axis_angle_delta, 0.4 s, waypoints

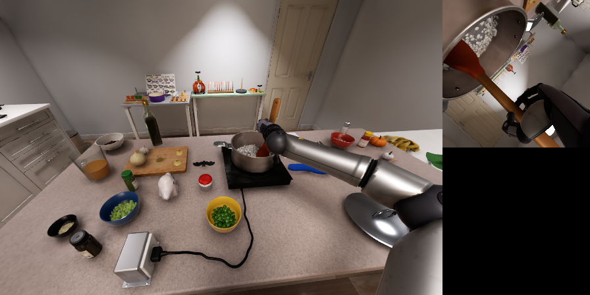R 670 -274 1180, 67 -72 -18, 73 68 -1, 7, tips 16 25 91, 15 52 91, 5 38 53, -8 37 47. Base. Head -6 35. Camera 138 -11 1465, 81 -8 -58, -10 -99 0

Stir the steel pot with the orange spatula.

position: -1.6 7.3 -0.1; rotation: 0.00 0.59 -0.81 0.1; gripper: 0.0; thumb: 0.0 2.3 -1.4; index: 0.5 -2.2 -1.6; middle: 0.0 0.0 0.0; ring: 0.0 0.0 0.0
base: 0.0 0.0 0.0
